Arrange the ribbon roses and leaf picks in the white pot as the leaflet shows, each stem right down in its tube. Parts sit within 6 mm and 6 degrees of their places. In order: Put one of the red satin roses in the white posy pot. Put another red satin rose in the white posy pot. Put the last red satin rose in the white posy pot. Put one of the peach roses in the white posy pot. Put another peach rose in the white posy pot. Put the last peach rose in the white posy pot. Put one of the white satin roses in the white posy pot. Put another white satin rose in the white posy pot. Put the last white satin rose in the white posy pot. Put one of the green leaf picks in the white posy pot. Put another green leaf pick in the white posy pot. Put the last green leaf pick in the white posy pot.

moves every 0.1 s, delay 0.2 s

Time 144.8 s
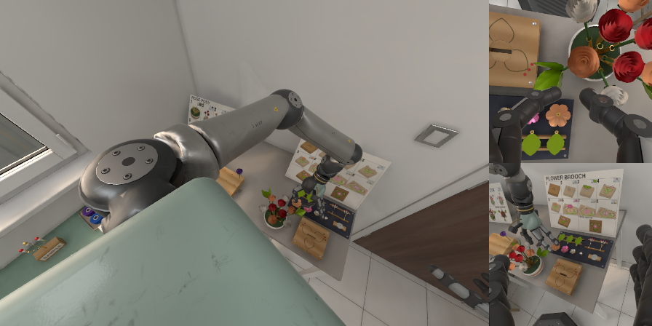C552 R617607254495544590597525493126t500425645i523574647m500574647r477574647e582607135 L562674326469592476416485552018t500519645i523399630m500483646r477398629e522562341 E549552

L457494523495531496500e475485517
L460495521495532496500e474489516
L461497520495533496500e471494516
L462497520495533497500e472495514
L464497519495532498500e477492510
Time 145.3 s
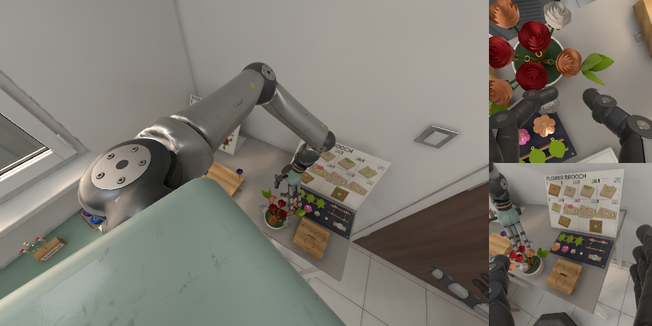C552 R618607254495544590597525493126t500425645i523574647m500574647r477574647e583607135 L538669341467593486458498591025t500522645i523399631m500479647r477398629e506552354 E549552

L465498518494532499500e477496509
L465499518494533500500e476498509
L466499517495533500500e477497507
L467498517495533500500e474498507
L467499517494532501500e474500506
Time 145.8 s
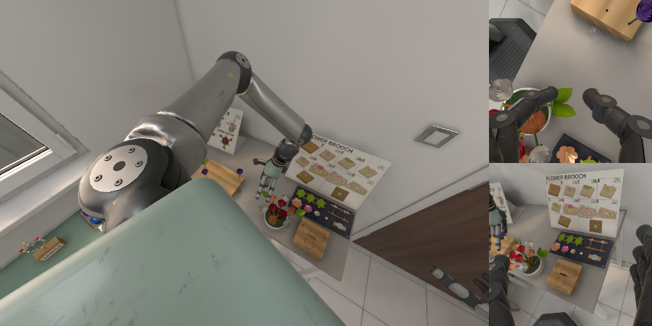C552 R618607254495544590597525493126t500425645i523574647m500574647r477574647e583607135 L519668351465594497518510598025t500522645i523399631m500479647r477398629e490549360 E549552

L466500517494532502500e471502506
L466500517494533503500e471503505
L466500517494533504500e474503503
L467500517495532504500e472505502
L466501517495532504500
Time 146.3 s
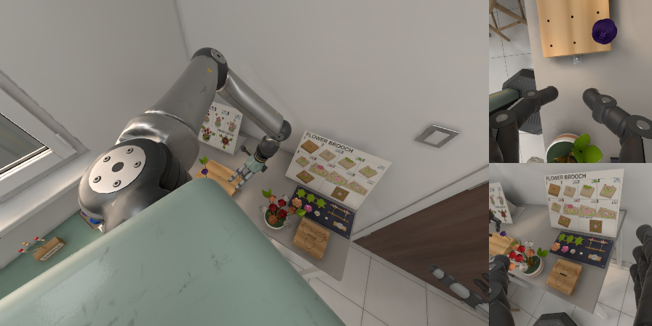C552 R618606254495544590597525493126t500425645i523574647m500574647r477574647e583607135 L503667360465593507567520572025t500522645i523399631m500479647r477398629e474549363 E549552

L466501517494532505500e468503500
L464501518494533506500e465506499
L463502518494532507500e462510497
L461503519495532508500e460511494
L460503520495532509500e458513491
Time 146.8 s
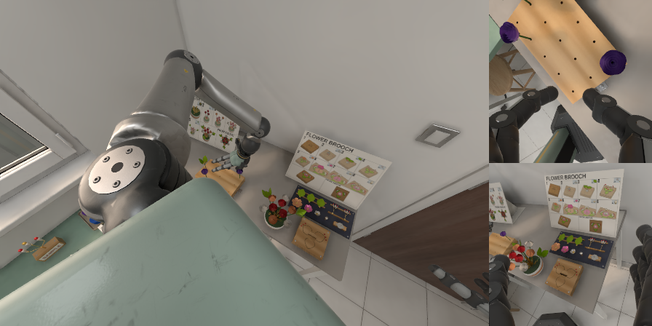C552 R618606254495544590597525493126t500425645i523574647m500574647r477574647e583607135 L483668371465592519593533513025t500522645i523399631m500479647r477398629e456550364 E549552

L459503521494532509500e455511488
L457505522494531509500e455509485
L456508523495529509500e458508483
L459509522496525508500e465506483
L466510518497517506500
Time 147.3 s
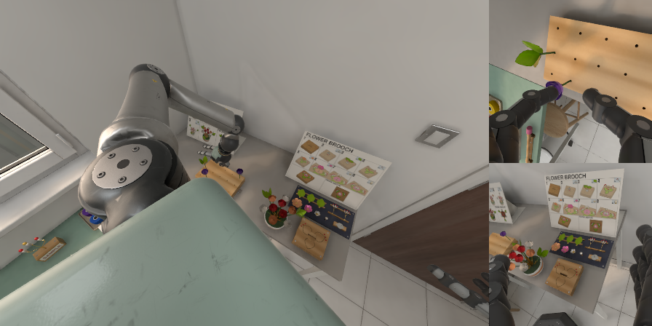C552 R618606254495544590597525493126t500425645i523574647m500574647r477574647e583607135 L461670383464589529577546455025t500522645i523399631m500479647r477398629e433556358 E549552

L479510512499508503500
L490507506
hold
hold
L499499498
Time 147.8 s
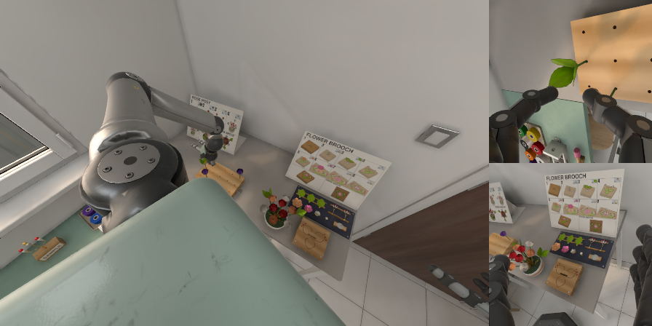C552 R618606254495544590597525493126t500425645i523574647m500574647r477574647e584607135 L447676392464587534558549435025t500522645i523399631m500479647r477398629e423558353 E549552

Li500498498
L498503499500502499500t500499500
L495510501500506499500t500496499i500499499m500505498r500501501
L492515503499507499500t500498500i500498498m500502500r500499500
L492517503499507499500m500502500
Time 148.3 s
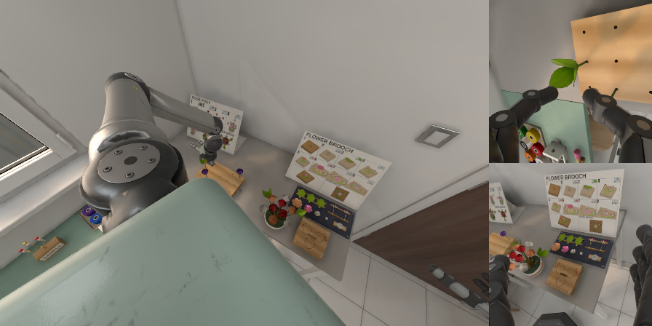C552 R618606254495544590597525493126t500425645i523574647m500574647r477574647e584607135 L446676392465587535558549435025t500522645i523399631m500479647r477398629e422559352 E549552

L493517503t500496499i500499499m500506499r500503503
L496514503500502499500t500498500i500498498m500502500r500501500
L498508502t500496501m500503501
L498503500t500497501i500497497m500502501
L498501499t500496500m500504500
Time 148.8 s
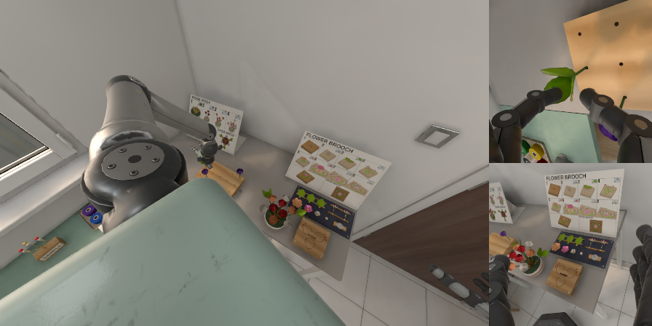C552 R618606254495544590597524493126t500425645i523574647m500574647r477574647e584607135 L443685394469588536552548429017t500519644i523400632m500484646r477399631e422560352 E549552

L499500499t500495500m500505500
L500500499t500495500m500505500
L500500499t500495500m500504500
Lt500495500m500505500
Lt500495500m500505500
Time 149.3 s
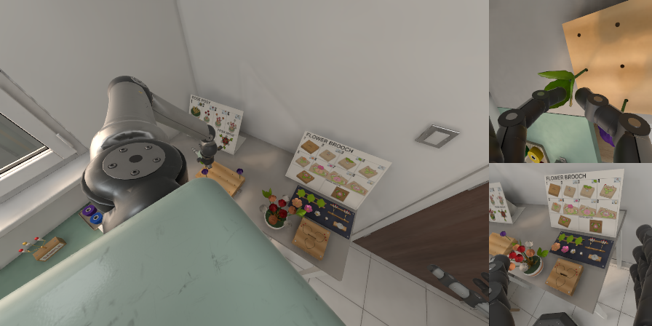C552 R618606254495544590597524493126t500425645i523574647m500574647r477574647e584607135 L442687394470588537552547429006t500513645i523401632m500489647r477402633e422561352 E549552

Lt500497500m500503500
Lt500496498i500497497m500506497r500496497
Lt500493496i500501500m500512493r500499500
Lt500490494i500504503m500516491r500504503
Li500505504m500515492r500507506
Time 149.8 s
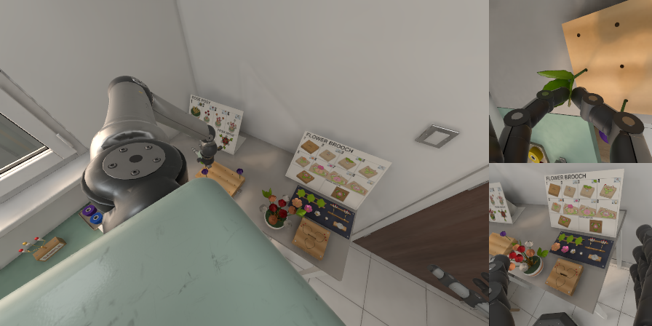C552 R618606254495544590597525493126t500425645i523574647m500574647r477574647e584607135 L442687394470588537552547429000t500510646i523401633m500492647r477401633e422561352 E549552

L501500498t500490495i500504503m500515493r500507505
Lt500490496i500502502r500504503
L501499498i500502501r500503502
Lr500504503
Li500502501r500503502
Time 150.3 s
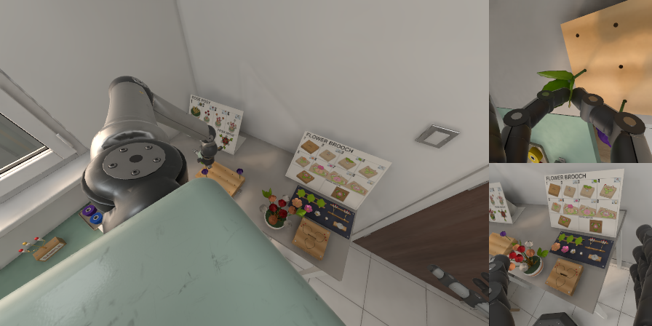C552 R618606254495544590597525493126t500425645i523574647m500574647r477574647e584607135 L443687394470588537552547429000t500509644i523410639m500493646r477409638e423561352 E549552

Li500504502
L500493499i500505503
L500484499
L500475499i500505502
L501469498
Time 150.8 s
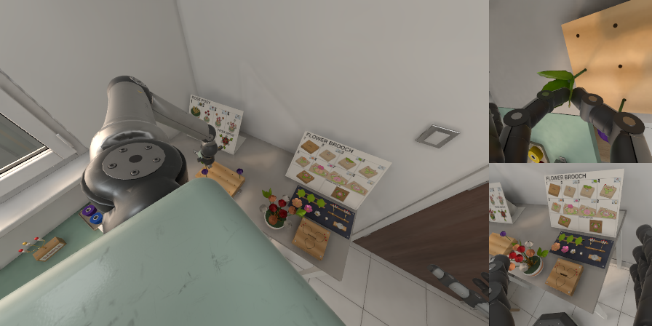C552 R618606254495544590597525493126t500425645i523574647m500574647r477574647e584607135 L443685394470588537552547429000t500509645i523415642m500493646r477414642e422561352 E549552

L509470486501498499500
L522477470503494497500i500504502r500497498
L531484459504489494500
L536490453505486491500
L537493449506484489500
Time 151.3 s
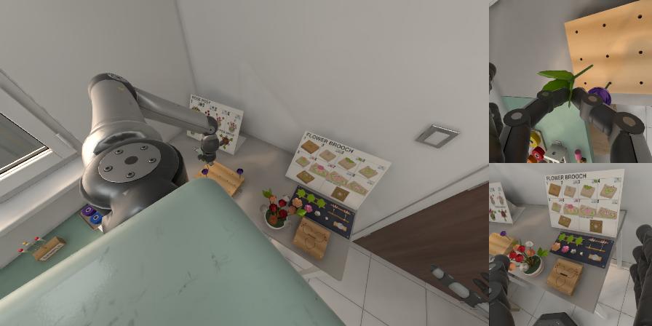C552 R618606254495544590597524493126t500425645i523574647m500574647r477574647e584607135 L450672386471588537558547433000t500509644i523420644m500493646r477414642e415557348 E549552

L536495448506482488500
L535497450505481488500
L535498451505480487500e551512521
L534499453505480487500e560513520
L534500453504479487500e575508519
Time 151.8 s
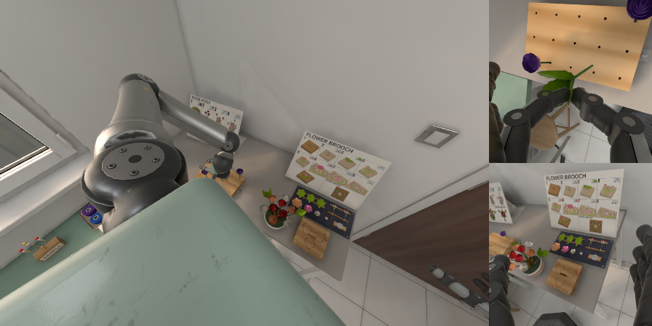C552 R618606254495544590597524493126t500425645i523574647m500574647r477574647e584607135 L469669359478590539584537460000t500509644i523423645m500493646r477413642e428561355 E549552

L532500455504480487500e591499515
L531499458504480488500e601495505
L529499459503481488500e600497490
L530500457503481488500e600500478
L531501456503481488500e598501465
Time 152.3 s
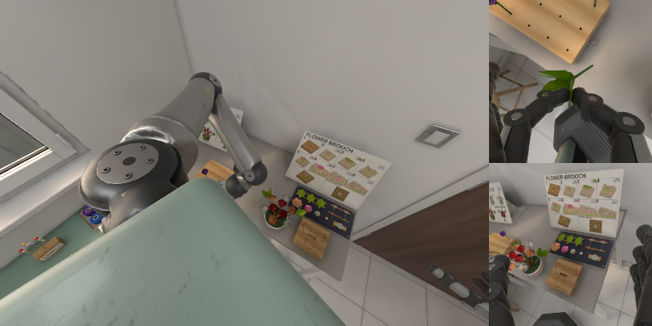C552 R618606254495544590597525493126t500425645i523574647m500574647r477574647e583607135 L487668336486591540599517496000t500509644i523423645m500493646r477413642e470563363 E549552

L533502455502481488500e587502454
L534502453502481487500e575503449
L536503450501481487500e571496438
L536504451501483489500e564486432
L535504455501487491500e552481433
